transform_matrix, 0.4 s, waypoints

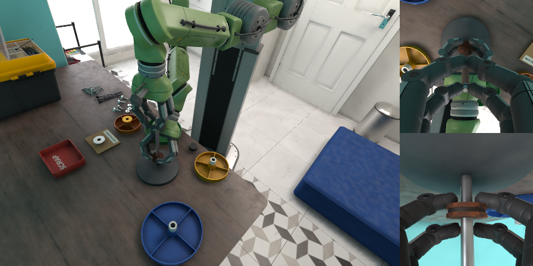R 562 -19 54, 71 7 -71, -10 99 0, 17, tips 19 -16 133, 18 17 133, -18 14 130, -18 -14 131. L 563 -19 235, 0 0 -100, 10 -99 0, 0, tips 18 7 146, 18 -6 146, -18 -11 146, -18 9 146. Base. Camera 932 227 632, -69 -21 -69, -40 91 12
right matrix: -0.701 -0.103 0.705 0.562 -0.075 0.995 0.071 -0.019 -0.709 -0.003 -0.705 0.054; gripper: 0.017; thumb: 0.019 -0.016 0.133; index: 0.018 0.017 0.133; middle: -0.018 0.014 0.130; ring: -0.018 -0.014 0.131
left matrix: 0.995 0.103 -0.003 0.563 0.103 -0.995 -0.005 -0.019 -0.003 0.005 -1.000 0.235; gripper: 0.000; thumb: 0.018 0.007 0.146; index: 0.018 -0.006 0.146; middle: -0.018 -0.011 0.146; ring: -0.018 0.009 0.146
base: 0.000 0.000 0.000

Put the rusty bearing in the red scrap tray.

right matrix: -0.702 -0.104 0.704 0.563 -0.074 0.995 0.073 -0.018 -0.708 -0.001 -0.706 0.078; gripper: 0.001; thumb: 0.018 -0.013 0.129; index: 0.018 0.012 0.128; ring: -0.018 -0.015 0.131
left matrix: 0.995 0.104 -0.001 0.561 0.104 -0.995 -0.003 -0.019 -0.001 0.003 -1.000 0.231; thumb: 0.018 0.005 0.145; index: 0.018 -0.003 0.145; middle: -0.018 -0.006 0.145; ring: -0.018 0.006 0.145
